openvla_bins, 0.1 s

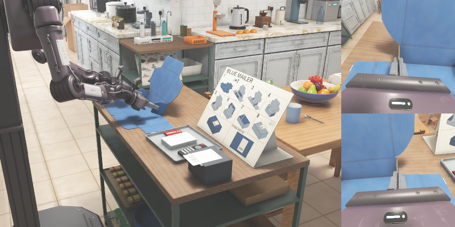R -72 -31 1739, 79 31 53, 43 34 -83, 2. L -168 -107 1928, 79 31 53, 43 33 -84, 2. Base. Camera 1545, -1 -93 -38

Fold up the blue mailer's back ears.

129 127 128 125 125 133 0 129 126 128 125 125 133 1 128 128 128
